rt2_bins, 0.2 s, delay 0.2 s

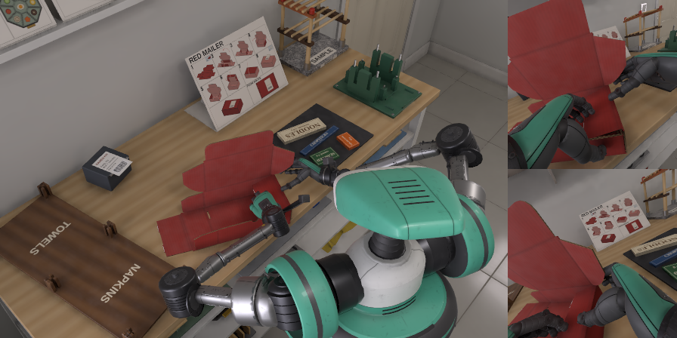R 569 -34 104, 20 86 -47, 98 -19 6, 72, tips 16 9 127, 21 96 127, 4 97 126, -12 97 122, -28 96 106. L 493 35 68, 28 -36 -89, -96 -16 -23, 63, tips 14 -8 124, 21 -85 125, 4 -88 125, -12 -81 121, -27 -83 109. Base. Camera -444 531 1330, 64 -29 -71, -42 -91 0

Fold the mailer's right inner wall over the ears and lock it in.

0 130 124 124 125 106 139 160 128 134 124 128 118 126 128 116 127 128 124 128 128 125 129 128 128 128 128 128 128 88 128 128 128 128 128 128 128 128 128 128 128 128 128 128 128 128 128 128
